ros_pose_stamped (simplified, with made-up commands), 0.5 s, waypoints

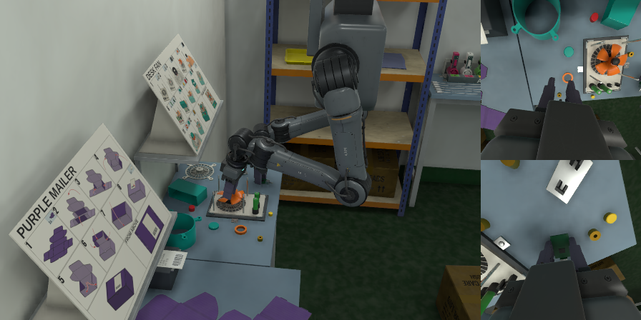R 282 -199 13, 0 0 -100, -37 -93 0, 33. L 347 164 185, 21 -5 -98, -25 -97 0, 25. Base. Camera 101 1527 1134, 13 -85 -51, -99 -15 0
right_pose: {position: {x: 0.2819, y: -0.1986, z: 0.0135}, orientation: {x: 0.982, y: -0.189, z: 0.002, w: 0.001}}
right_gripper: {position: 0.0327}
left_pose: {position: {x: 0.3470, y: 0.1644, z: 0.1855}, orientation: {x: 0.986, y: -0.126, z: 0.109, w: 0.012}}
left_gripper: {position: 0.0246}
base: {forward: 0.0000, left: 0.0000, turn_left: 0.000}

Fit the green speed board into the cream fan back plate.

right_pose: {position: {x: 0.2951, y: -0.2134, z: 0.0463}, orientation: {x: 0.970, y: -0.241, z: -0.040, w: 0.018}}
right_gripper: {position: 0.0262}
left_pose: {position: {x: 0.3294, y: 0.1179, z: 0.2054}, orientation: {x: 0.976, y: -0.146, z: 0.153, w: 0.051}}
base: {forward: -0.0002, left: 0.0003, turn_left: 0.000}
